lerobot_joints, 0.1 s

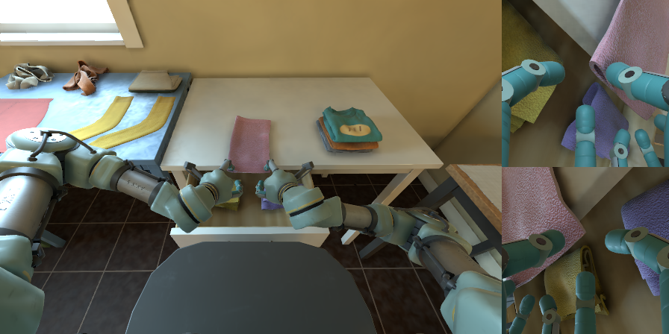R joints 46 31 -72 134 39 -108 -81, 490 -55 802, 78 24 -58, -55 -17 -82, 38, tips 0 -27 146, 23 13 147, -24 14 147. L joints 81 31 -116 134 37 -99 -46, 491 66 802, 78 -25 -57, 55 -16 82, 39, tips 0 28 147, 24 -14 147, -24 -14 147. Torso joints 262. Base. Head 0 49. Camera 103 0 1295, 66 0 -75, 0 -100 0
{"right_j1.pos": 45.5, "right_j2.pos": 30.7, "right_j3.pos": -72.0, "right_j4.pos": 133.6, "right_j5.pos": 39.1, "right_j6.pos": -107.6, "right_j7.pos": -80.6, "right_grip.pos": 27, "right_thumb_x.pos": 0.0, "right_thumb_y.pos": -27.3, "right_thumb_z.pos": 146.3, "right_index_x.pos": 23.5, "right_index_y.pos": 13.4, "right_index_z.pos": 146.8, "right_middle_x.pos": -23.6, "right_middle_y.pos": 13.8, "right_middle_z.pos": 146.7, "left_j1.pos": 81.2, "left_j2.pos": 31.2, "left_j3.pos": -115.5, "left_j4.pos": 134.2, "left_j5.pos": 36.9, "left_j6.pos": -98.9, "left_j7.pos": -46.1, "left_grip.pos": 28, "left_thumb_x.pos": 0.0, "left_thumb_y.pos": 27.6, "left_thumb_z.pos": 146.7, "left_index_x.pos": 24.1, "left_index_y.pos": -13.7, "left_index_z.pos": 147.1, "left_middle_x.pos": -24.2, "left_middle_y.pos": -13.8, "left_middle_z.pos": 146.7, "t1.pos": 262.4, "forward.pos": 0.0, "left.pos": 0.0, "turn_left.pos": 0.0, "pan.pos": 0.1, "tilt.pos": 48.7}

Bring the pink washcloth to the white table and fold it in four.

{"right_j1.pos": 45.6, "right_j2.pos": 30.6, "right_j3.pos": -72.0, "right_j4.pos": 133.3, "right_j5.pos": 39.0, "right_j6.pos": -107.4, "right_j7.pos": -80.7, "right_grip.pos": 30, "right_thumb_x.pos": 0.0, "right_thumb_y.pos": -29.3, "right_thumb_z.pos": 146.3, "right_index_x.pos": 25.5, "right_index_y.pos": 14.4, "right_index_z.pos": 146.8, "right_middle_x.pos": -25.6, "right_middle_y.pos": 14.8, "right_middle_z.pos": 146.7, "left_j1.pos": 81.2, "left_j2.pos": 31.2, "left_j3.pos": -115.5, "left_j4.pos": 134.2, "left_j5.pos": 36.9, "left_j6.pos": -98.9, "left_j7.pos": -46.1, "left_grip.pos": 30, "left_thumb_x.pos": 0.0, "left_thumb_y.pos": 29.6, "left_thumb_z.pos": 146.7, "left_index_x.pos": 26.1, "left_index_y.pos": -14.7, "left_index_z.pos": 147.1, "left_middle_x.pos": -25.2, "left_middle_y.pos": -14.8, "left_middle_z.pos": 146.7, "t1.pos": 262.4, "forward.pos": 0.0, "left.pos": -0.1, "turn_left.pos": 0.0, "pan.pos": -0.1, "tilt.pos": 48.7}
